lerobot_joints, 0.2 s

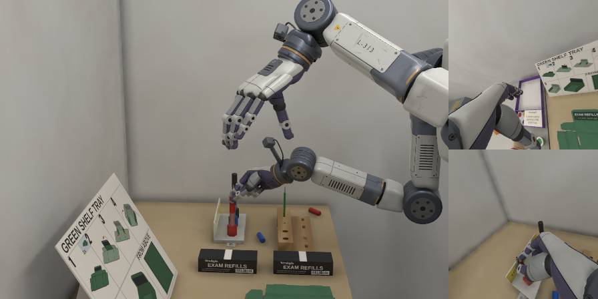R joints -9 1 36 115 -18 -54 89, 424 -553 129, 74 -15 -65, -20 -98 0, 1, tips 16 36 125, 16 59 126, 7 45 65, -10 42 57, -22 41 53. L joints 91 12 -66 83 53 -98 61, 625 -8 452, 0 0 -100, -100 0 0, 96, tips 15 12 123, 21 -106 124, 4 -106 125, -13 -107 122, -28 -104 102. Torso joints 851. Base. Camera 1090 915 718, -38 -88 -27, -92 40 0
{"right_j1.pos": -8.5, "right_j2.pos": 1.1, "right_j3.pos": 36.3, "right_j4.pos": 114.6, "right_j5.pos": -17.6, "right_j6.pos": -54.1, "right_j7.pos": 89.3, "right_grip.pos": 1, "right_thumb_x.pos": 15.5, "right_thumb_y.pos": 36.0, "right_thumb_z.pos": 124.6, "right_index_x.pos": 15.7, "right_index_y.pos": 58.6, "right_index_z.pos": 125.7, "right_middle_x.pos": 6.6, "right_middle_y.pos": 44.9, "right_middle_z.pos": 64.7, "right_ring_x.pos": -10.4, "right_ring_y.pos": 42.4, "right_ring_z.pos": 57.4, "right_little_x.pos": -21.9, "right_little_y.pos": 41.4, "right_little_z.pos": 52.6, "left_j1.pos": 91.4, "left_j2.pos": 11.8, "left_j3.pos": -66.3, "left_j4.pos": 82.9, "left_j5.pos": 53.2, "left_j6.pos": -98.3, "left_j7.pos": 60.8, "left_grip.pos": 100, "left_thumb_x.pos": 15.1, "left_thumb_y.pos": 12.0, "left_thumb_z.pos": 123.1, "left_index_x.pos": 21.1, "left_index_y.pos": -105.7, "left_index_z.pos": 124.2, "left_middle_x.pos": 4.0, "left_middle_y.pos": -106.2, "left_middle_z.pos": 125.3, "left_ring_x.pos": -12.5, "left_ring_y.pos": -106.9, "left_ring_z.pos": 121.6, "left_little_x.pos": -28.1, "left_little_y.pos": -104.4, "left_little_z.pos": 102.2, "t1.pos": 851.2, "forward.pos": 0.0, "left.pos": 0.0, "turn_left.pos": 0.0}

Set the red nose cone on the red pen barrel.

{"right_j1.pos": -8.5, "right_j2.pos": 1.2, "right_j3.pos": 36.4, "right_j4.pos": 114.4, "right_j5.pos": -17.5, "right_j6.pos": -54.0, "right_j7.pos": 89.2, "right_grip.pos": 0, "right_thumb_x.pos": 15.5, "right_thumb_y.pos": 36.4, "right_thumb_z.pos": 124.0, "right_index_x.pos": 15.7, "right_index_y.pos": 58.0, "right_index_z.pos": 125.1, "right_middle_x.pos": 6.5, "right_middle_y.pos": 44.8, "right_middle_z.pos": 64.5, "right_ring_x.pos": -10.6, "right_ring_y.pos": 42.6, "right_ring_z.pos": 57.3, "right_little_x.pos": -21.3, "right_little_y.pos": 40.6, "right_little_z.pos": 53.3, "left_j1.pos": 91.4, "left_j2.pos": 11.8, "left_j3.pos": -66.3, "left_j4.pos": 82.8, "left_j5.pos": 53.2, "left_j6.pos": -98.3, "left_j7.pos": 60.8, "left_grip.pos": 100, "left_thumb_x.pos": 15.1, "left_thumb_y.pos": 12.0, "left_thumb_z.pos": 123.1, "left_index_x.pos": 21.1, "left_index_y.pos": -105.7, "left_index_z.pos": 124.2, "left_middle_x.pos": 4.0, "left_middle_y.pos": -106.2, "left_middle_z.pos": 125.3, "left_ring_x.pos": -12.5, "left_ring_y.pos": -106.9, "left_ring_z.pos": 121.6, "left_little_x.pos": -28.1, "left_little_y.pos": -104.4, "left_little_z.pos": 102.2, "t1.pos": 851.1, "forward.pos": 0.0, "left.pos": 0.0, "turn_left.pos": 0.0}
